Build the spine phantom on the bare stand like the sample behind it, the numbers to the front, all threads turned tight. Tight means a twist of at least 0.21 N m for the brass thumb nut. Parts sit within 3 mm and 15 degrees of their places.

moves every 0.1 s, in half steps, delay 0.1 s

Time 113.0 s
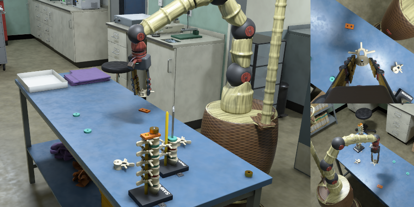C521 R485638661506598520595501468045e570531683

R503412495500424498500
R505420486500422498500
R507426480500424498500
R515422461500432500500
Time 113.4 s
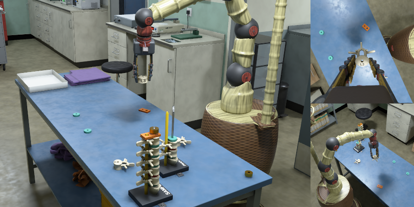C521 R486621659496598520598500522045e580526686

R523420441500438500500
R530428414500436500500
R537450398500432498500
R541472383498426499500
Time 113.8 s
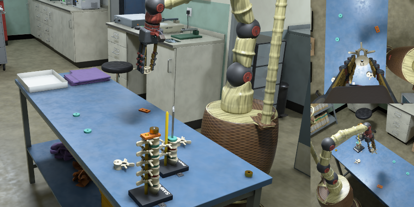C521 R491607646487598517578500563045e588523687

R544490376498424499500
R546498369498424499500
R548502367498422499500
R547504365498422499500
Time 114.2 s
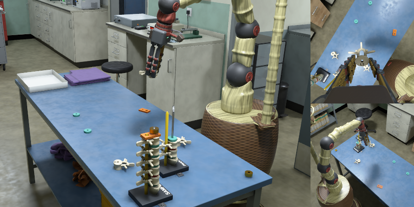C521 R500605620480598509536499593045e591523685

R548506367498422499500
R547504365498422499500
R548504367498424499500
R546504369498432499500
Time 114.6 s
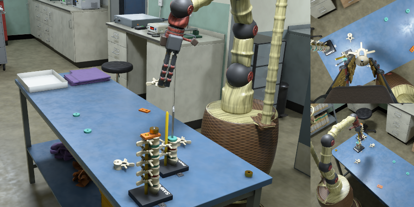C521 R509606593479598498483498598045e589524677

R543504380498444499500
R535502407498464499500
R524500439496482499500
R513498470
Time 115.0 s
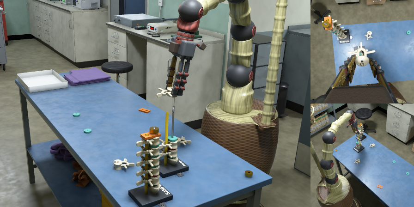C521 R517608571482598491451498587045e586527667

hold
hold
hold
hold
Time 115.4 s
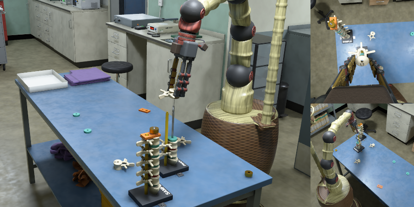C521 R518607568482598489450500587045e586527665

hold
R500514502
R501530504
R501538504
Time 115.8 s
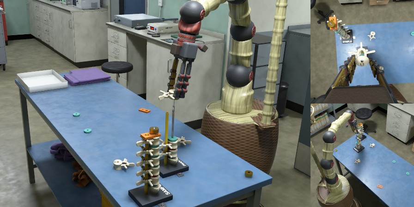C521 R518610568482598489450500587045e585527665

R501528504500500500500
R501518504
R501512504
R503508503
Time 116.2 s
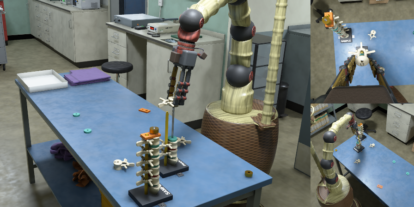C521 R518616568482598490450500587045e585528664

R502508501
hold
hold
R501496504
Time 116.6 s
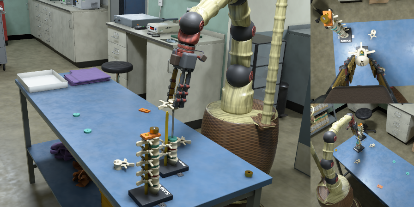C521 R518618568482598490450500587045e585529664

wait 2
R503520503
R503546503
R502568501
R500572502
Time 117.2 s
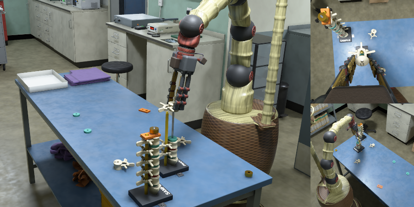C521 R518622568482598490450500587045e584529663

R500574502
R500574502
R500568502
R500560502
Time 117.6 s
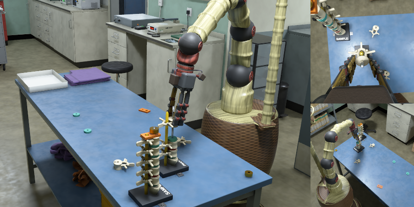C521 R518638568482598490450500587045e582532659

R500544502
R500528502
R500510502
hold
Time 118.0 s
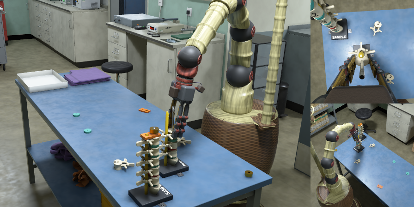C521 R518648568482598490450500587045e580535657

hold
R500496502500500500514
hold
hold
hold
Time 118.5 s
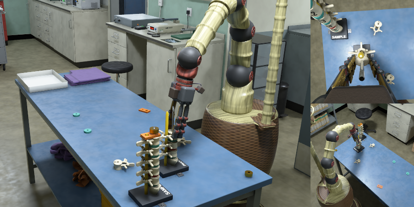C521 R518648568482598490450500587045e580535656

R503496503
hold
hold
hold
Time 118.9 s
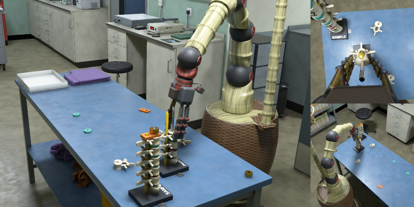C521 R518648568482598490450500587059e580535657

hold
R525490517
R551480531
R585466551
R601460568
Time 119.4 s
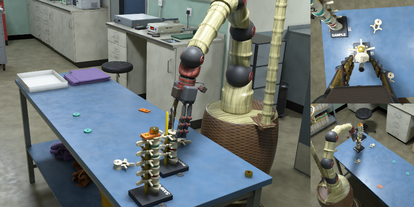C521 R522647571482598490450500587059e583533660

R582464591
R538472606
R468490603
R408506588
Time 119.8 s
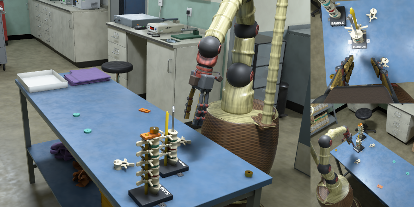C521 R537641587481598489450500587059e595526678

R373518578
R366520574
R368516576
R368514576
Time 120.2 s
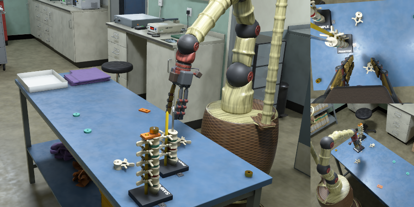C521 R516644603483598489450501587059e590527680

R369516578
R366516576
R366516576500500502500
R364516577
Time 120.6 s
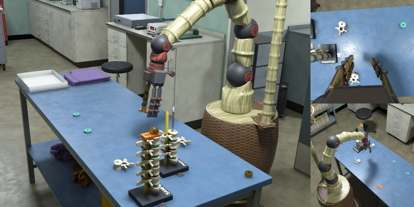C521 R490647617483598489450501587059e578530678

R364518577
R366518576
R366518576
R366516576
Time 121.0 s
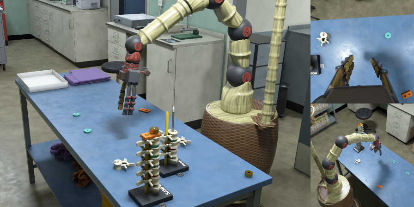C521 R463651632483598489450501586059e561535677

R364516577
R370522573
R390546564
R417572549
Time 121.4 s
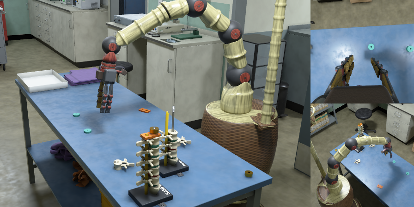C521 R437655646483598489450501586059e542545680

R451582526
R475576506
R488566493
R489558488
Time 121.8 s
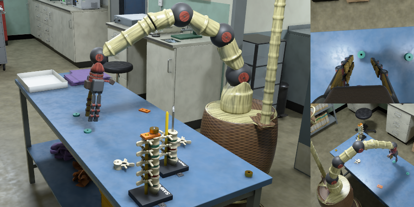C521 R425670651483598490450501586059e530556680

R488552486
R489542488
R494526493
hold
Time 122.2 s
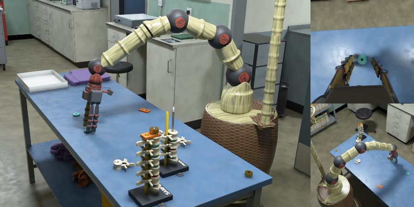C521 R422681649482598490450500587059e525562678

hold
hold
hold
R500496502500500500464
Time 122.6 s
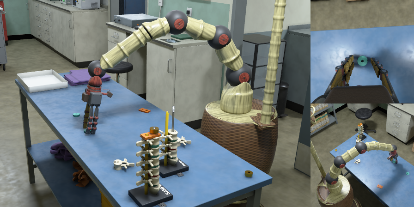C521 R422683648482598490450500587059e524563678

R500496502
hold
hold
hold
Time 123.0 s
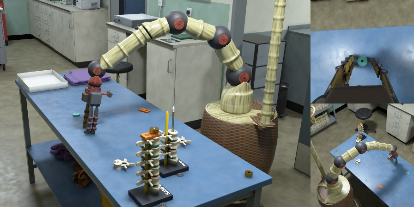C521 R422683648482598490450500587059e524563678

hold
hold
hold
hold
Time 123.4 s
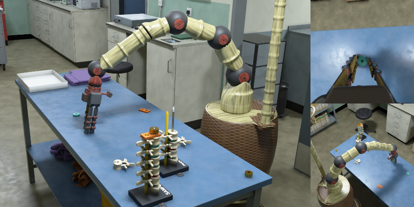C521 R422683648482598490450500587035e524563678

hold
hold
hold
hold
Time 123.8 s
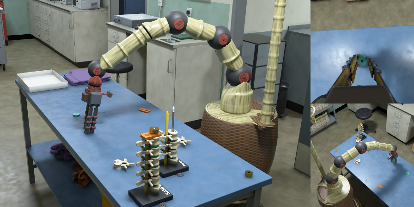C521 R422683648482598490450500587034e524563678

hold
R502470501
R508442498
R521408485
R540400472
R562398450
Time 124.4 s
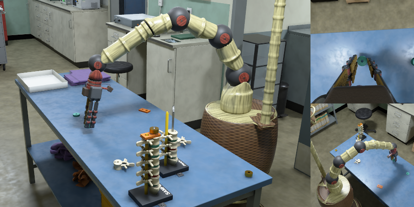C521 R423674647482598490450500587034e528558678

R580408433
R592418422
R596422421
R596424421
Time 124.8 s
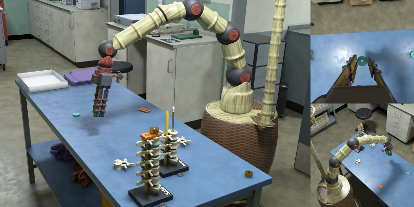C521 R438655635481598490450499587034e542546675

R596424421
R596424421
R596424421
R596422421
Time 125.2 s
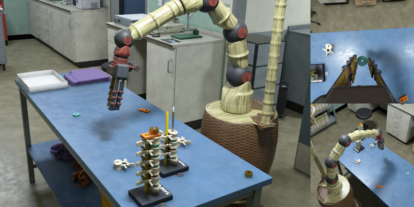C521 R457640619481598490450499587034e558536672

R596422421
R596424421
R596424421
R595424419
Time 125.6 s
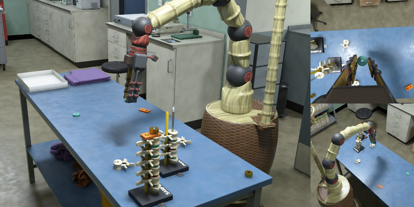C521 R476626603481598490450499587034e571531671

R597428418
R603440415
R605454415
R603472415
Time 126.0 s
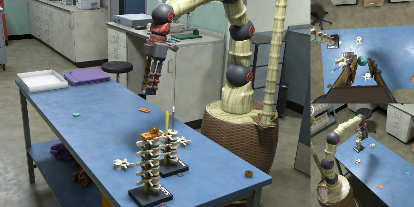C521 R495612586482598490450500587034e580527670

R594482421
R575494438
R552500459
R526502481
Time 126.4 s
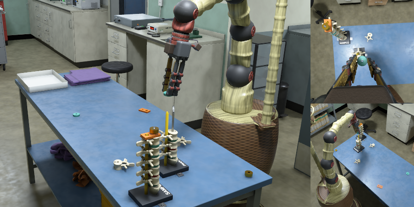C521 R514608571482598490450499587034e584527665

hold
R502496501
hold
hold
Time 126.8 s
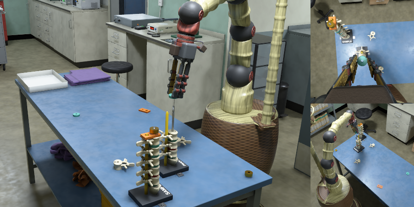C521 R517609568483598489450500587034e585527664

R503496503500500502500
R501500504
R501514504
R500530502
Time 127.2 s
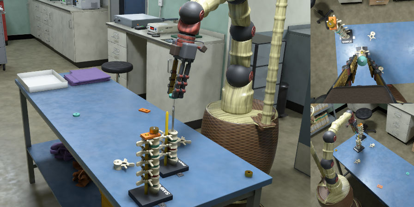C521 R517609568482598490450500586034e585527664

R502534501
R502526501
R503518503
R501512504
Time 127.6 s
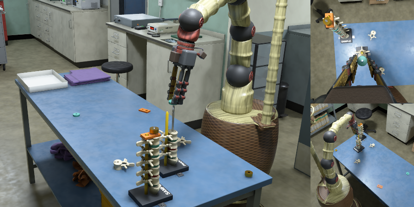C521 R517616568482598490450500587034e585528663

R501510504
R501508504
R503506503
hold
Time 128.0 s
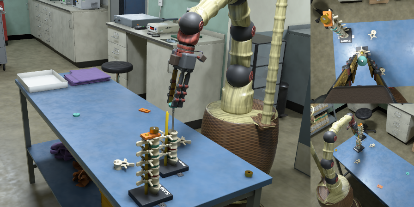C521 R517618568482598490450500587034e584529663

hold
hold
hold
R500520502
R500548502
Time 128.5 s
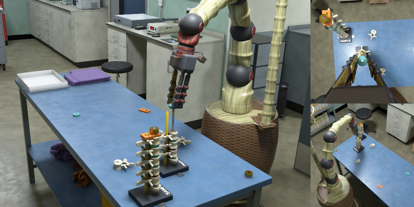C521 R517619568482598490450500587034e584529663

R501572504
R501574504
R503572503
R502566501
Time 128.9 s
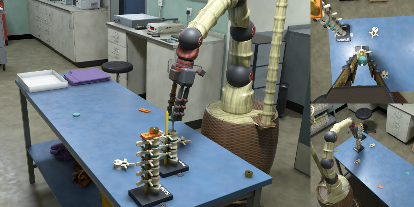C521 R517633568482598490450500587034e583531661

R503550503
R503530503
R501512504
hold
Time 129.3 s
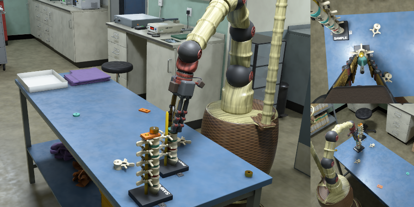C521 R517643568482598490450500587034e581533658

hold
hold
R502496501500500500513
hold
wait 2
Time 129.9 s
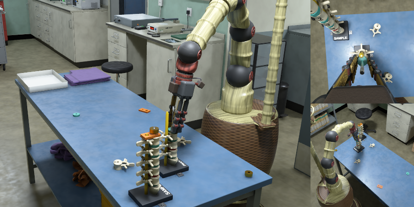C521 R517643568482598490450500587035e581533658

R501496504
hold
hold
hold
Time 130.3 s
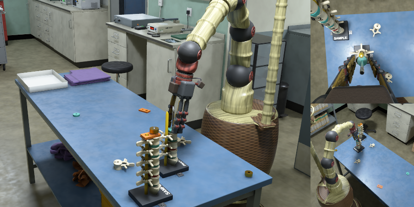C521 R517643568482598490450500587047e581533658

R522486513500500500517
R544474528
R569462553500498500500
R575462572500492500500
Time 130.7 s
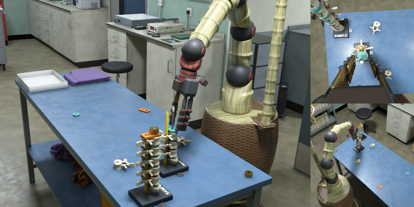C521 R523640571482598490450500586050e584531661

R554478571500470500500
R525500560500444498500
R501514545501428498500
R491516537501424498500
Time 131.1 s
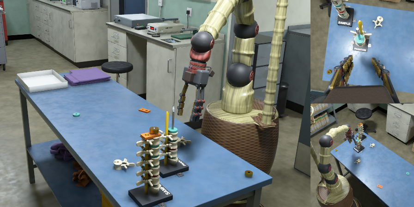C521 R532638584485598485429500571064e592526675

R492514535502424500500
R495514536500424500500
R495514538500424500500
R493514539500424500500
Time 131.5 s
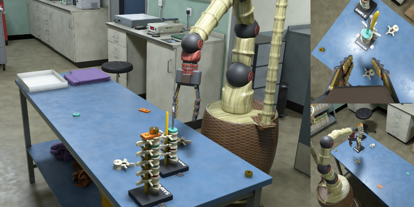C521 R530641591495598480403500526064e591526679

R491514537500424500500
R490514535500424500500
R493514537500424500500
R493514537500424500500
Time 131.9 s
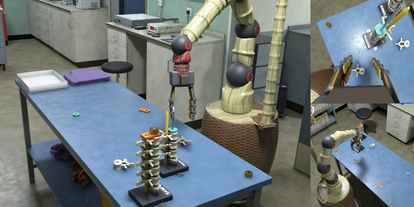C521 R527645598506598480404500474064e588527679

R493514539500426500500
R491514539500426500500
R493514539500424500500
R493514537500424500500
